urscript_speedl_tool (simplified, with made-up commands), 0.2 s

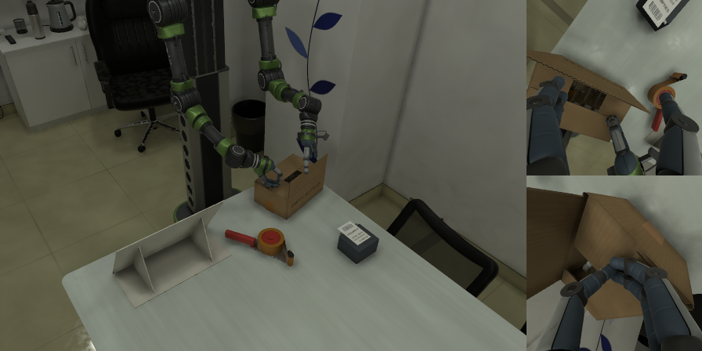R 87 1243 1512, 51 85 9, -85 52 -6, 0, tips 0 -6 145, 12 3 145, -12 2 145. L 220 1119 1500, 13 97 -19, -28 -15 -95, 126, tips 0 75 145, 12 -75 146, -12 -75 146. Base. Camera 2131, 1 62 78, 100 -2 0

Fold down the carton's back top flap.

right: speedl(in_tool([0.000, 0.000, 0.000, 0.00, 0.00, 0.00]), a=5)
right: rq_move(255)
right: set_thumb([0.000, 0.000, 0.000])
right: set_index([0.000, 0.000, 0.000])
right: set_middle([0.000, 0.000, 0.000])
left: speedl(in_tool([0.041, 0.082, -0.010, -0.10, -0.19, -0.66]), a=5)
left: rq_move(0)
left: set_thumb([0.000, 0.000, 0.000])
left: set_index([0.000, 0.000, 0.000])
left: set_middle([0.000, 0.000, 0.000])
set_base([0.000, 0.000, 0.00])
